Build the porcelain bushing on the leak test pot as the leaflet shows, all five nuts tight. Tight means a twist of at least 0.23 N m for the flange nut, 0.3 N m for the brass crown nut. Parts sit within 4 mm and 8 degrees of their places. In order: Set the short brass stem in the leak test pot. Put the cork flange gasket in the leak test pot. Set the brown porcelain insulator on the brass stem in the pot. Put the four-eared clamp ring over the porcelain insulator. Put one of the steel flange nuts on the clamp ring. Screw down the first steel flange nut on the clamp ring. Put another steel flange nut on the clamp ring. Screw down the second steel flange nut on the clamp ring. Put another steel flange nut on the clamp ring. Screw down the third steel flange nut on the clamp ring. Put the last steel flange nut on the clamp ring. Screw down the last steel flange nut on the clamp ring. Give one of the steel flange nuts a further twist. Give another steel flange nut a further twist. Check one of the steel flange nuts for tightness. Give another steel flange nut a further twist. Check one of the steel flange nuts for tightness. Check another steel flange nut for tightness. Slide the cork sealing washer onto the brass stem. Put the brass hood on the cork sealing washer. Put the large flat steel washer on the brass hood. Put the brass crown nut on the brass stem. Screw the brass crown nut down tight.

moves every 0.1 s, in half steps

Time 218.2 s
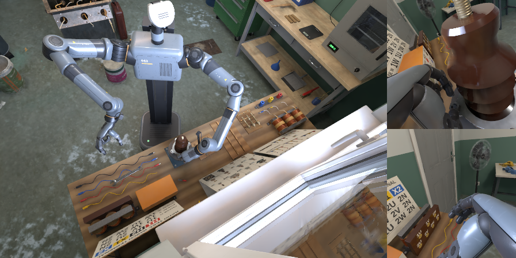C562 R429754348535577446416500445071t517502624i528591625m506591624r487540566e369678431 L527804359489598519584499555012t518474608i526435609m506456574r487460566e588717429

L521502490
L547500516
L533498526t501500500
L500498522
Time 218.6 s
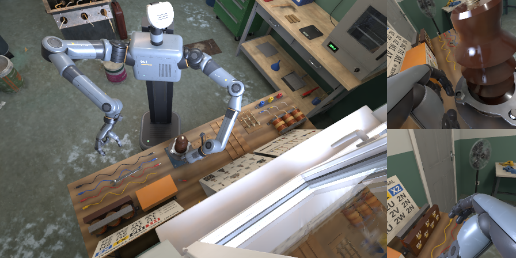C562 R428755347535577447416500445071t517502624i528591625m506591624r487540566e369678431 L533805359489598518584499555012t516473607i526432610m506456574r487460566e590717432

L486502524
L487502530i500504498
L500500532i500505498
R502498504 L504502529i500505499
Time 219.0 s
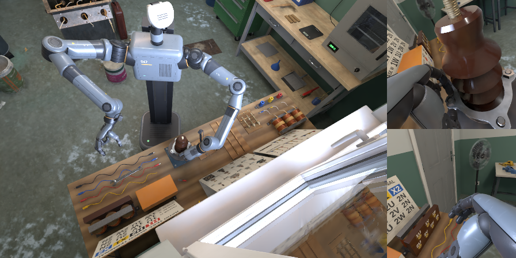C562 R428755347535577447416500445071t517502624i528591625m506591624r487540566e369678431 L530804364489598519584499554013t517473608i526431610m506456574r487460566e592716434

L480504508i499506498e494496491
L450502485e477498467
R498502496 L463500477i500499500
L497500481i500498501
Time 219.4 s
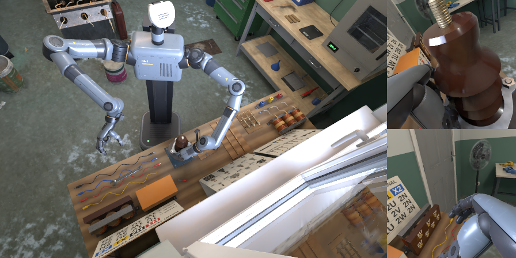C562 R429754348535577447416500445071t517502624i528591625m506591624r487540566e369677431 L525805363489598519584499554011t517473608i526436608m506456574r487460566e589715430

L514500480
L517500473
L508500464
L500502466t496497498
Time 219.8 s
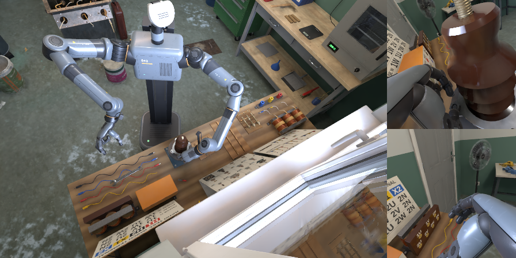C562 R429754348535577446416500445071t517502624i528591625m506591624r487540566e369677431 L527804359489598519584499555013t518475609i526435609m506456574r487460566e588717429

R496504495 L520504492
L547500516
L533496526t501500500
L501498523
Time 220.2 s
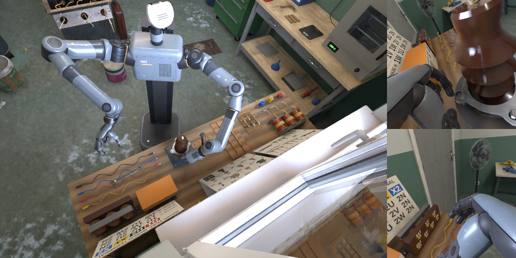C562 R428755347535577447416500445071t517502624i528591625m506591624r487540566e369677431 L533805359489598518584499555011t516472607i526434609m506456574r487460566e590717432

L483502525
L479502534
R495498504 L489502544
L500500534i500504499
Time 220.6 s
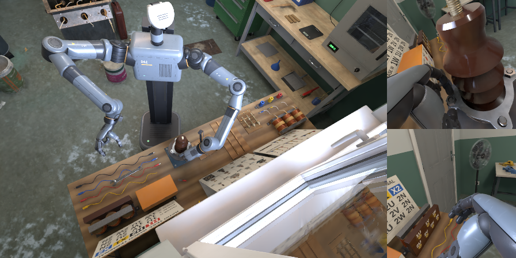C562 R428755347535577447416501445071t517502624i528591625m506591624r487540566e369677431 L530804364489598519584499555012t517473607i526431610m506456574r487460566e592715434

L479504510i500505498
L451502483i500502499
L464502475i500499500
L499500480i500499501
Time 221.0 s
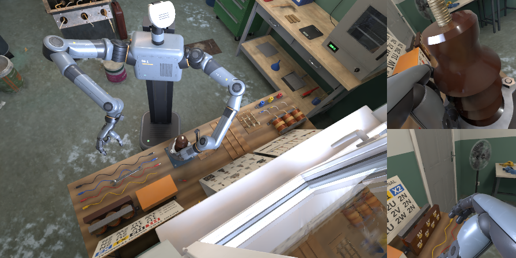C562 R429754347535577447416500445071t517502624i528591625m506591624r487540566e369677431 L525805363489598519584499554011t518473608i526435608m506456574r487460566e589716431

L515498481
L516498474
L504498466t497498499
L497500469t497498499
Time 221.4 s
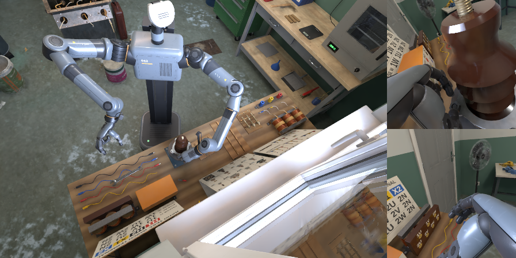C562 R429754348535577446416500445071t517502624i528591625m506591624r487540566e369677431 L527805359489598519584499555013t518474608i526434609m506456574r487460566e588717429

L521502490
R493502500 L546500515
R499498504 L534498524t501500500
L501498523
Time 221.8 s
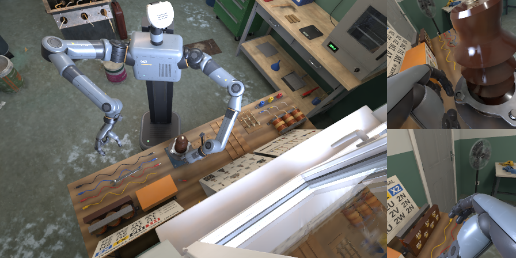C562 R428755347535577447416500445071t517502624i528591625m506591624r487540566e369677431 L533805359489598518584499555012t516473608i526433610m506456574r487460566e590717431

L486502524500502500500i500502499
R498500499 L487504530
L500502532i500505498
R501498503 L504502529
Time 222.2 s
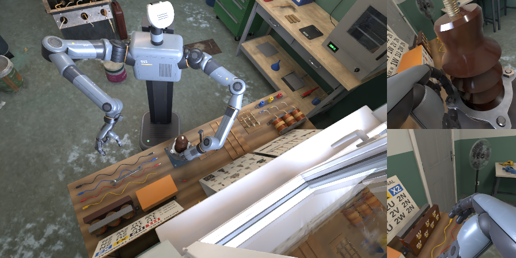C562 R428755347535577447416500445071t517502624i528591625m506591624r487540566e369677431 L530805364489598518584499554013t517473608i526431610m506456574r487460566e592715434

L479504510i499506498
L450502485
L463502477i500499501
L498500479i500498501
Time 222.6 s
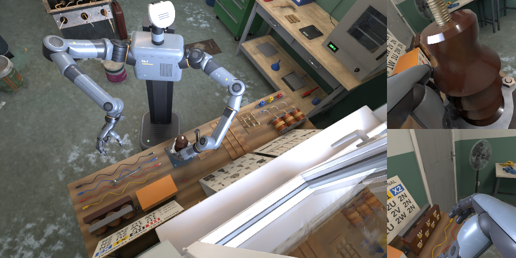C562 R429754348535577447416500445071t517502624i528591625m506591624r487540566e369677431 L525805363489598519584499554011t518473608i525436608m506456574r487460566e589716431

R497500500 L515498481
L518498474
L507500466t496498499
L495502469
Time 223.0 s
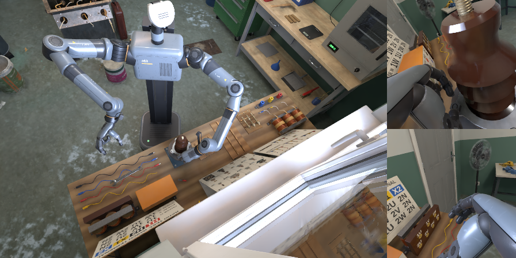C562 R429754348535577446416500445071t517502624i528591625m506591624r487540566e369677431 L527805359489598518584499554013t518475609i526435609m506456574r487460566e588717429

L498502499t498497498
R493502500 L509498528
R497498505 L513498531
L506500519t503500500
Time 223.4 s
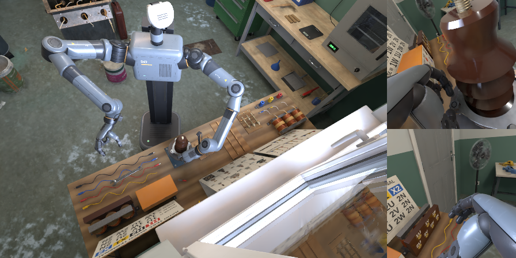C562 R428755347535577447416500445071t517502624i528591625m506591624r487540566e369677431 L528805361489598519584499554010t515472607i526435609m506456574r487460566e590717431

Lt502501501
hold
L499500497
hold
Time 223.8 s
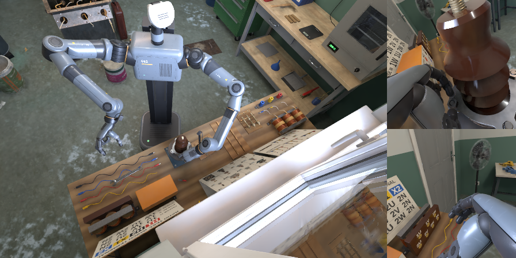C562 R428755347535577447416500445071t517502624i528591625m506591624r487540566e369677431 L529805361489598519584499554011t517473608i526435609m506456574r487460566e590717431

L512498496
L534500490
L531502490
L506504499
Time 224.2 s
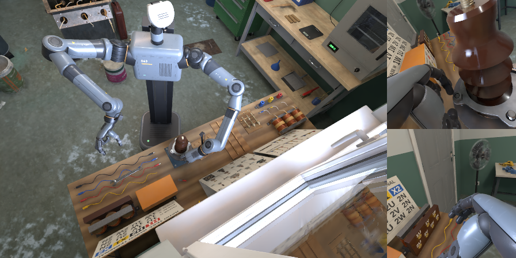C562 R428754348535577447416500445071t517502624i528591625m506591624r487540566e369677431 L533805359489598518584499554013t517473608i526430610m506456574r487460566e590717431

R501500498 L489504512i500505498
L486500524i500504498
L494498530i500504498
L504500532i500505498
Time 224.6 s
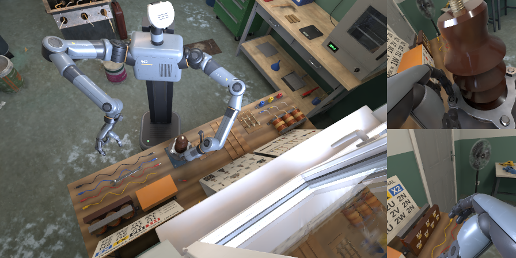C562 R428755347535577447416500445071t517502624i528591625m506591624r487540566e369677431 L530805362489598518584499554013t517473608i526432609m506456574r487460566e591716433

L494504520501500498500
L459504496i499507498
L453502480i500503500
L485500480i500499501
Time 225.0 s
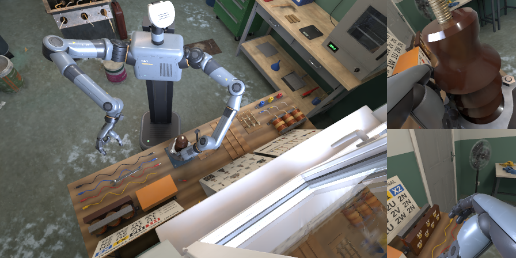C562 R429754348535577447416500445071t517502624i528591625m506591624r487540566e369677431 L525806363490598519584498554010t518473608i525437608m506456574r487460566e589716430

L511500481i500497501
L517498475
L510500468t496498499
R501502496 L495502462t496497498
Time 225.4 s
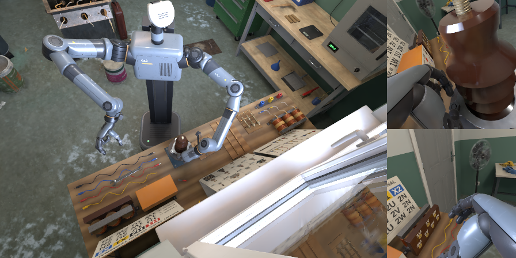C562 R429754348535577446416500445071t517502624i528591625m506591624r487540566e369677431 L527805359490598519584498554013t519475609i526434609m506456574r487460566e588718429

L505502479t497497498
L537498506
L547498523t501500500
R504496505 L517498524
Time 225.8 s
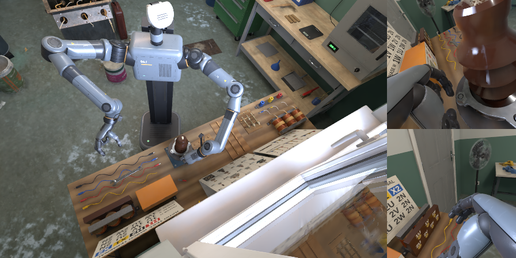C562 R427755347535577447416501445071t517502624i528591625m506591624r487540566e368677431 L532806358490598519584498554010t516472607i526434609m506456574r487460566e589718431

L492500519
L484502523
L489502529i500504499
R501500503 L504500532i500504499
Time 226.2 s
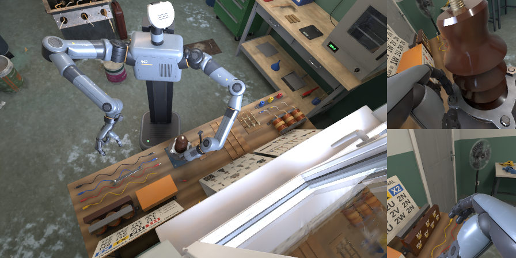C562 R428755347535577447416500445071t517502624i528591625m506591624r487540566e369677431 L530805362490598519584498554012t517473607i526432609m506456574r487460566e591716433

L494502523i500504499
L461504497i499505498
L455502481
R496502495 L483502479i500499500
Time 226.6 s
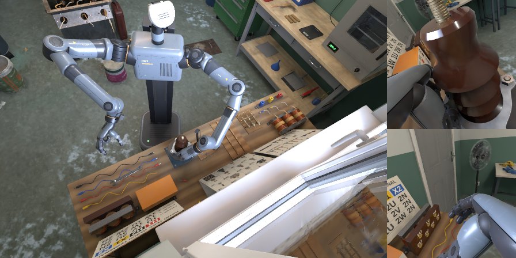C562 R429754348535577447416500445071t517502624i528591625m506591624r487540566e369677431 L525806363490598519584498554010t517473607i526436608m506456574r487460566e589717431

L509500480
L518498474
L512500465t496498499
R502502497 L497500462
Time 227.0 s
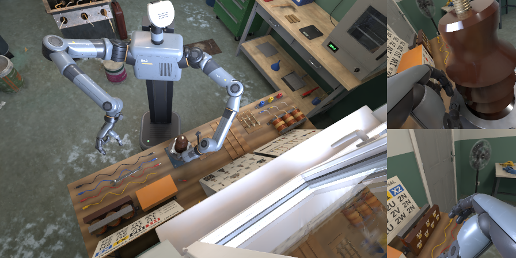C562 R429754348535577446416500445071t517502624i528591625m506591624r487540566e369677431 L527805359490598519584498554013t518474608i526435608m506456574r487460566e588718429

L505502479t497498499
R494502498 L537500506
L547498523t501500500
L516498523
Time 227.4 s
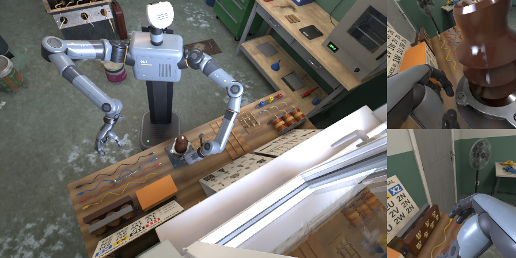C562 R427755347535577447416501445071t517502624i528591625m506591624r487540566e368678431 L532806358490598519584498554011t516473607i526435608m506456574r487460566e589718431

L489500519
L482502526
L487502537i500502500
L501502537
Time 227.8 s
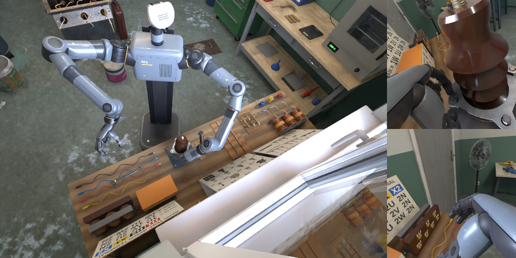C562 R428755347535577447416500445071t517502624i528591625m506591624r487540566e369678431 L530806362490598519584498554013t517473608i526432609m506456574r487460566e591717433

R503496507 L491502523i500504500
L461504497
R505500496 L456502479
L486502478i500499500
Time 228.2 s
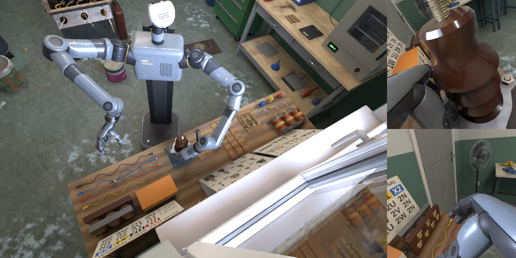C562 R429754348535577447416500445071t517502624i528591625m506591624r487540566e369677431 L525806363490598519584498554011t517473608i526436609m506456574r487460566e589717431

L511500481
L517498475
L510498468t497497499
L495500465t497497498
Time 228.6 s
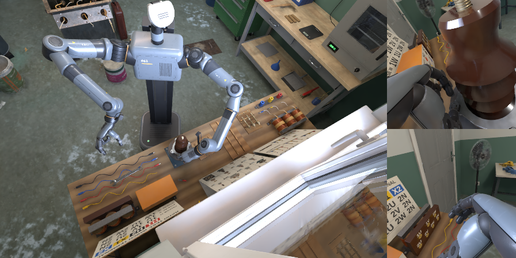C562 R429754348535577446416500445071t517502624i528591625m506591624r487540566e369677431 L527806359490598519584498554013t518474608i526434609m506456574r487460566e588718429

R496504495 L493500483
R494502498 L505500518t500498499
R498498503 L518498534t501500500
L512498525t502501501
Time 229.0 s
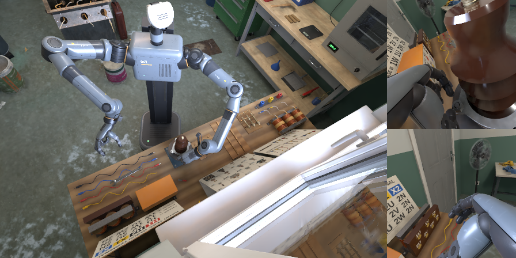C562 R428755347535577447416501445071t517502624i528591625m506591624r487540566e368678431 L528806359490598519584498554010t515472607i526434609m506456574r487460566e589718430

hold
hold
hold
hold
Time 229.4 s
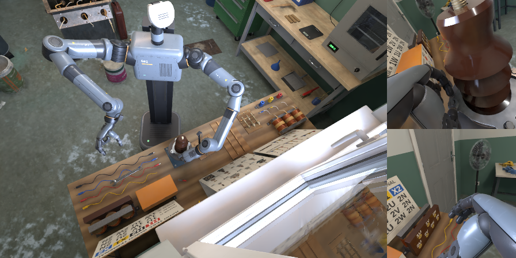C562 R428754347535577447416500445071t517502624i528591625m506591624r487540566e369677431 L528806361490598519584498554011t517473608i526434609m506456574r487460566e589718431

hold
L502498501
hold
hold
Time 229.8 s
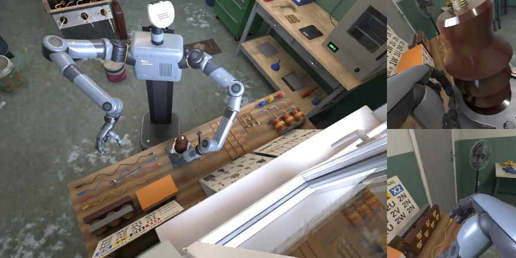C562 R428754348535577447416500445071t517502624i528591625m506591624r487540566e369677431 L529806361490598519584498554011t517473608i526434609m506456574r487460566e589718431

R498502499
hold
L500498500
L503486495
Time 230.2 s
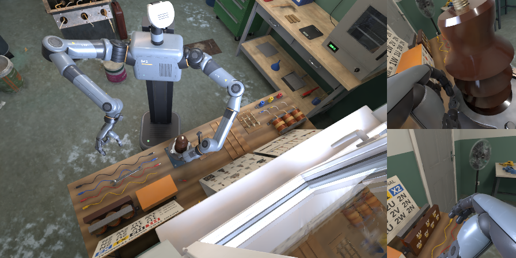C562 R428754348535577447416500445071t517502624i528591625m506591624r487540566e369678431 L528806360490598519584498554011t517473608i526434609m506456574r487460566e589718431

L508472491
L528468488498498499500
L549476493498496499500t500501500i500499500
L565496518497494500500
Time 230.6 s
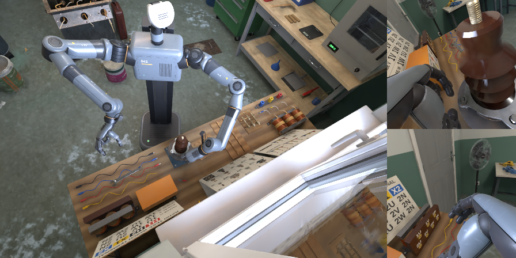C562 R428755347535577447416500445071t517502624i528591625m506591624r487540566e369678431 L534800358490598518583498555011t517473608i526434609m506456574r487460566e591715433

L575520547496492499500
L574538559496490499500
L569550555496490499500
L562562551497490498500
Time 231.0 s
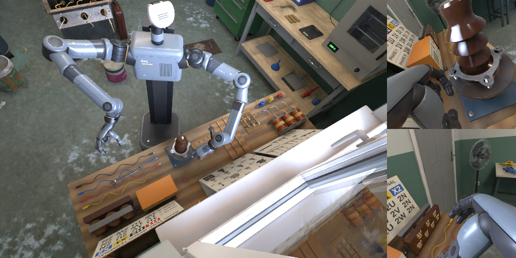C562 R428754348535577447416500445071t517502624i528591625m506591624r487540566e369678431 L550807369490599514579500561012t517474608i526433609m506456574r487460566e598715445

L555566543497490498500
L545568536497492498500e508524527
L535566530497494498500e503526517
L514556515498496499500e498528503
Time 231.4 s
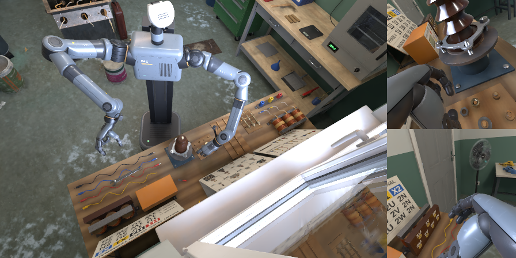C562 R428754348535577447416500445071t517502624i528591625m506591624r487540566e369677431 L561822377490599511575500566012t517474608i526433609m506456574r487460566e600720452

L494538501
L491520496
hold
hold
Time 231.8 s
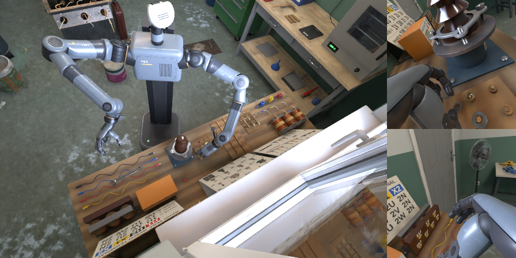C562 R428755347535577447416500445071t517502624i528591625m506591624r487540566e369678431 L559827377490599511575500566012t517474608i526433609m506456574r487460566e599724450

hold
hold
hold
L500502500
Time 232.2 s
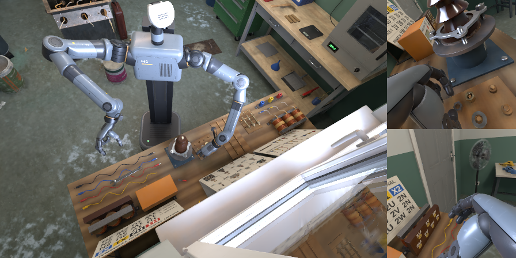C562 R428754348535577447416500445071t517502624i528591625m506591624r487540566e369678431 L560827377490599510575500566012t517474608i526433609m506456574r487460566e599723451

L498506499
L497510501
L497512500
L496512499
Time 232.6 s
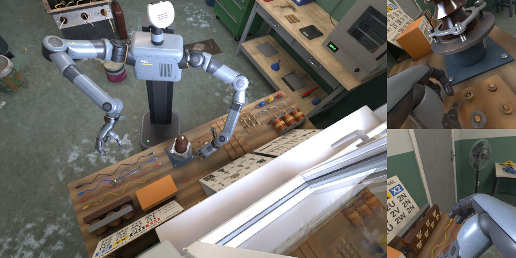C562 R428754348535577447416500445071t517502624i528591625m506591624r487540566e369678431 L559829377491599510575500566012t517474608i526433609m506456574r487460566e599725450

L496510499
L498510499
L500512500
L500512500
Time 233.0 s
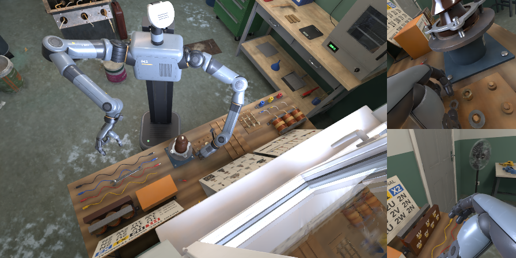C562 R428754348535577447416500445071t517502624i528591625m506591624r487540566e369678431 L559832377490599511575500566012t517474608i526433609m506456574r487460566e598727449

L500512500
L500510500
L500510500
L500510500
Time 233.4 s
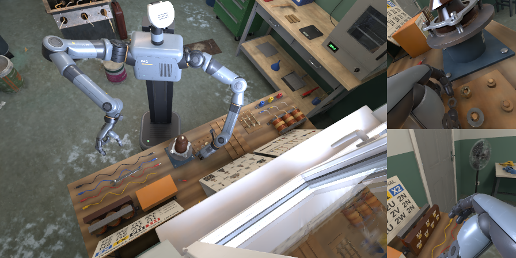C562 R428754348535577447416500445071t517502624i528591625m506591624r487540566e369678431 L559833377490599510575500566012t518474607i526433609m506456574r487460566e598728449

L499498502
hold
hold
hold
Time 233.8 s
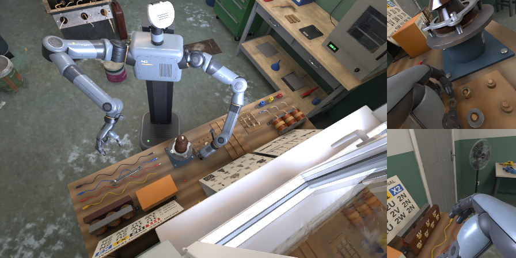C562 R428755347535577447416500445071t517502624i528591625m506591624r487540566e369678431 L559833377490599511575500566013t518474608i526433609m506456574r487460566e598728449

hold
L500500500
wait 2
L500502500t500498500i500502500
Lt500495500i500505500
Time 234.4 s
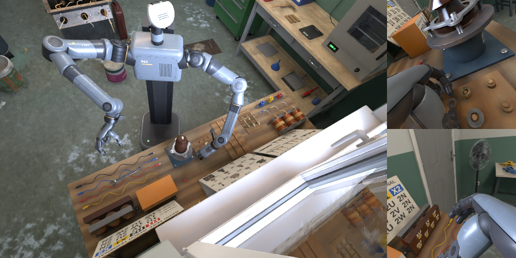C562 R428754348535577447416500445071t517502624i528591625m506591624r487540566e369678431 L559833377491599511575500566012t518474608i526434609m506456574r487460566e598728449

hold
Li500505500
Li500505500
Li500505500
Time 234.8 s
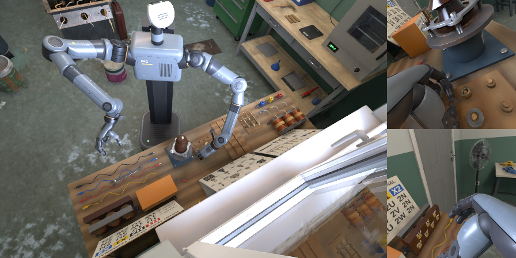C562 R428754348535577447416500445071t517502624i528591625m506591624r487540566e369678431 L559833377491599511575500566005t518470608i525439609m506456574r487460566e598728449

Lt500501500i500501499
Lt500499499i500502498m500500498r500500498
Lt501496498i500504497m500500497r500500497
Lm500500497
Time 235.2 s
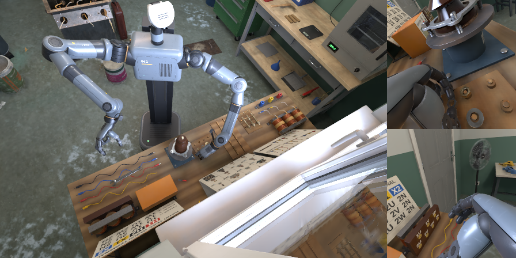C562 R428754348535577447416500445071t517502624i528591625m506591624r487540566e369678431 L559833377491599511575500566005t518470607i525441608m506456573r487460565e598728449

Lt500494498i499506498m500500497r500500497
Lm500500497r500500497
Lm500500497
Lm500500497r500500497
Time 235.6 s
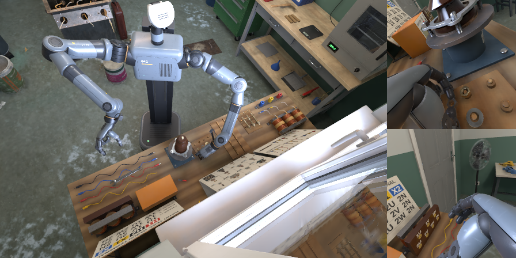C562 R428754348535577447416500445071t517502624i528591625m506591624r487540566e369678431 L559833377491599510575500566004t517469607i525441609m506456569r487460561e598728449

L500494500m500500497
L500484500
L500472500t502494498m500500497r500499498
L500460500
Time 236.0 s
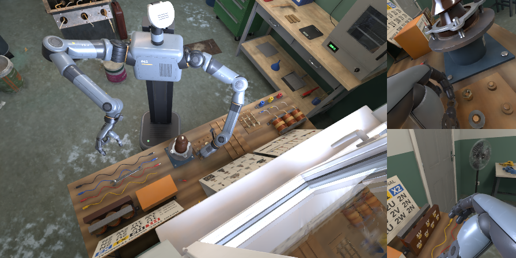C562 R428754347535577447416500445071t517502624i528591625m506591624r487540566e369678431 L559830377491599510575500566004t517469607i525441609m506456566r487459559e599726450

L497442491502508501500
L490428479502518501500m500499499r500499499
L486424468500528500500
L482428463500534500500
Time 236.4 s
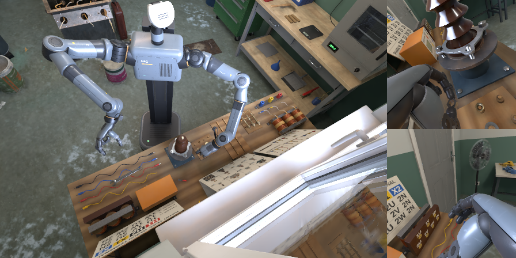C562 R428754348535577447416500445071t517502624i528591625m506591624r487540566e369678431 L557816373492599511582500557005t517469607i525441609m506455564r487458557e599718447

L480430459502536501500
L477432460502536501500
L473434462500536500500
L467438467500534500500
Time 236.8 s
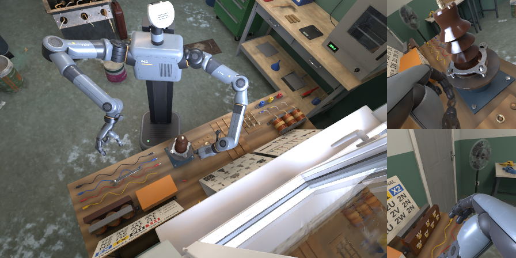C562 R428754348535577447416500445071t517502624i528591625m506591624r487540566e369678431 L552801364495599513595501533005t517469607i525441609m506455564r487458557e595715438

L458442469500534500500
L452448471500536500500
L445452474500536500500
L443458477500536500500
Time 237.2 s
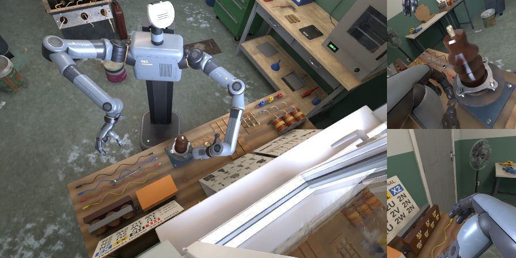C562 R428754348535577447416500445071t517502624i528591625m506591624r487540566e369678431 L542790358498599514600501506005t517469607i525441609m506455564r487458557e588714428

L442464482500532500500
L446472487500528500500
L442476489501528498500
L437480493500532500500
